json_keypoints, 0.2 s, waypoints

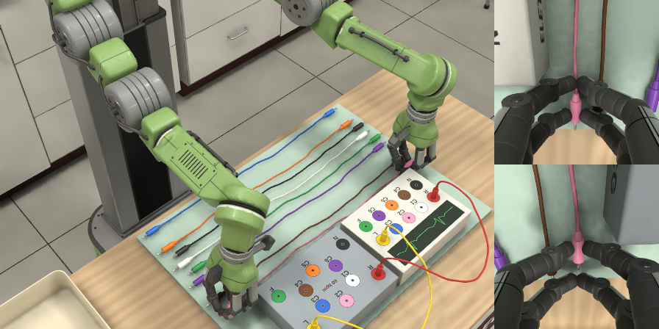R 657 -270 30, 0 -17 -99, 100 -1 0, 6, tips 18 -9 146, 18 13 147, -18 6 146, -18 -6 145. L 658 258 28, 0 -2 -100, -100 1 0, 0, tips 18 6 148, 18 -8 148, -18 -12 146, -18 10 147. Base. Camera 1128 -628 1082, -50 44 -75, 67 75 -1
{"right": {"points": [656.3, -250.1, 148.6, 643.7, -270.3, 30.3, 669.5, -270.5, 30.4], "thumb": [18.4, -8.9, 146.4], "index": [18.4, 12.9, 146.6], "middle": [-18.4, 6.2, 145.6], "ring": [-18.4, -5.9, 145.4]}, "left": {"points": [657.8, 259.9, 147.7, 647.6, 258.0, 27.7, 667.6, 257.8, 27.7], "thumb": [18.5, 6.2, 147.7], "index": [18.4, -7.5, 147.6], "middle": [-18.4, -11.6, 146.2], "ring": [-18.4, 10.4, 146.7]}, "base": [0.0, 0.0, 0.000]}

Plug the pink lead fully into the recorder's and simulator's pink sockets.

{"right": {"points": [656.2, -249.6, 146.3, 645.7, -270.2, 28.1, 665.7, -270.4, 28.1], "thumb": [18.5, -2.8, 143.8], "index": [18.4, 2.0, 142.5], "middle": [-18.4, -0.3, 142.4], "ring": [-18.4, 0.4, 142.5]}, "left": {"points": [658.7, 257.3, 163.3, 648.4, 255.6, 43.3, 668.4, 255.4, 43.3], "thumb": [18.5, -3.5, 143.4], "index": [18.4, 5.3, 142.2], "middle": [-18.4, -1.8, 142.5], "ring": [-18.4, 0.2, 142.8]}}
